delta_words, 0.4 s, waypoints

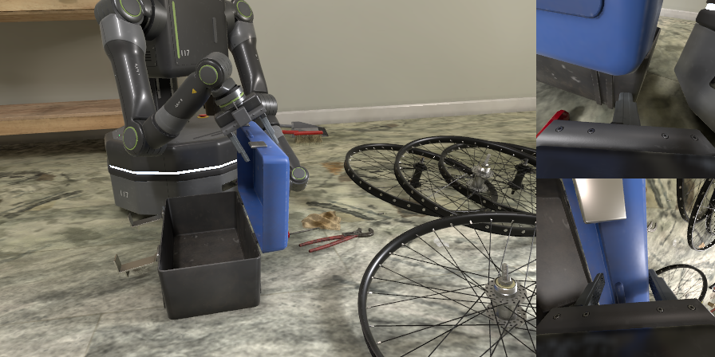R -29 239 915, 45 89 8, 88 -45 15, 69. L -93 481 1078, -82 33 -46, -49 0 87, 0. Camera 536, -1 33 94, 100 4 0

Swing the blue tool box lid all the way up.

R right 26 down 11 away 3 tipnear 1 tipleft 3 close 1 L left 1 near 1 tipaway 0
